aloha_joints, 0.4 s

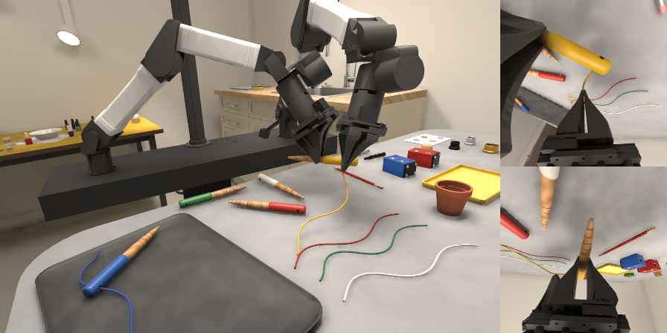R joints 60 51 57 39 105 28, 367 186 82, 48 32 -81, -48 87 6, 15. L joints 11 36 76 58 70 -21, 472 175 95, 10 -36 -93, 57 78 -25, 1. Camera 899 -231 312, -86 38 -34, 43 90 -6
[0.194, 0.631, 1.319, 1.010, 1.227, -0.365, 0.01, 1.050, 0.886, 0.997, 0.689, 1.834, 0.490, 0.20]

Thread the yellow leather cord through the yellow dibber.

[0.194, 0.631, 1.319, 1.010, 1.227, -0.365, 0.00, 1.052, 0.886, 0.989, 0.692, 1.835, 0.490, 0.13]
